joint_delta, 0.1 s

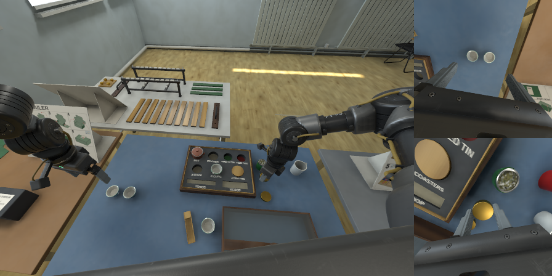R joints 88 45 -122 116 -59 -16 -60, 412 -314 53, 1 0 -100, 61 -79 0, 44. L joints 122 53 -131 131 -67 4 144, 399 359 223, 0 0 -100, 31 95 0, 110. Torso joints 800. Base. Camera 127 -9 692, 65 -7 -76, -11 -99 0

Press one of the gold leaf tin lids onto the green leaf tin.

R548495519452469575471490 L500500500499500500500500 B500500500
